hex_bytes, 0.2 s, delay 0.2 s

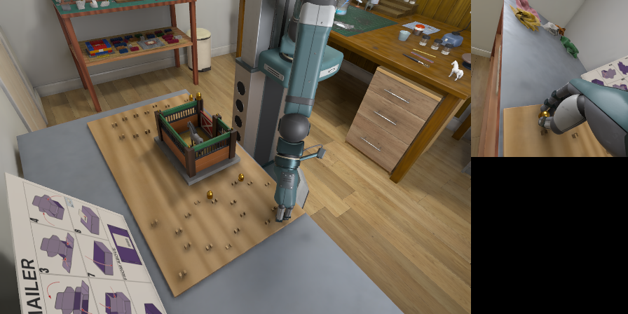R 163 625 422, 0 100 2, -19 2 -98, 9, tips 15 33 124, 24 56 126, 6 58 125. Base. Camera 653, 4 70 71, 100 -6 0

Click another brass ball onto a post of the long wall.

7F78007AD800800800FFF800800800800800800800800800800800800
